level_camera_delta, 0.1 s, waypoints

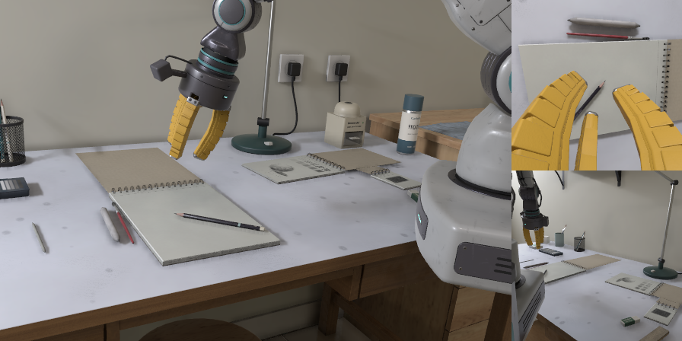R -102 254 872, -31 95 7, -64 -26 72, 35. Camera 400, 2 31 95, 100 -7 0

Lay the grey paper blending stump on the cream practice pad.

R427555485503484499493
